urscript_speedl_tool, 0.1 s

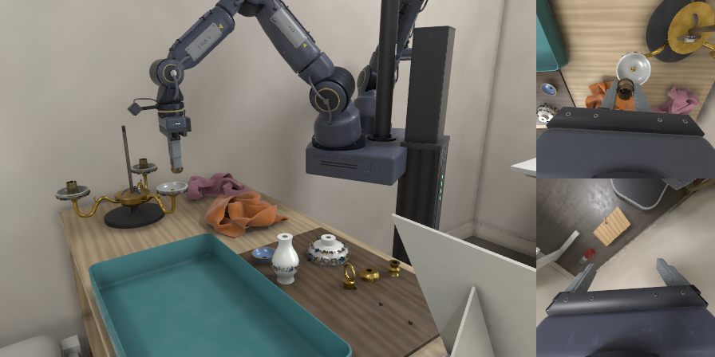R 535 84 1639, 0 100 0, -100 0 4, 110. L -246 245 965, 1 100 0, -43 0 90, 28. Base. Camera 430, -1 29 96, 100 2 0

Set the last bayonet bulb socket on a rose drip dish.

speedl(in_tool([-0.003, 0.003, 0.001, 0.00, 0.00, 0.00]), a=5) # right
rq_move(0) # right
speedl(in_tool([0.022, 0.045, 0.103, 0.03, 0.02, -0.13]), a=5) # left
rq_move(255) # left
set_base([0.000, 0.000, 0.00])
